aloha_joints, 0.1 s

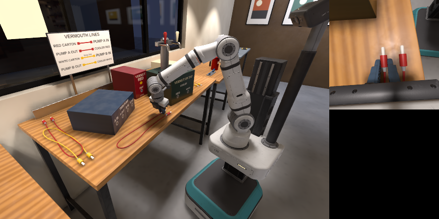R joints 43 17 108 -25 67 138, 324 -365 17, -37 -17 -91, -20 97 -10, 14. Torso joints 310. Base. Camera 866 285 507, -57 -66 -49, -76 65 0
[0.755, 0.295, 1.888, -0.428, 1.163, 2.414, 0.13, 0.310, 0.000, 0.000, 0.000]

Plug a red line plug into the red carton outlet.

[0.755, 0.293, 1.885, -0.427, 1.167, 2.412, 0.00, 0.310, 0.000, 0.000, 0.000]
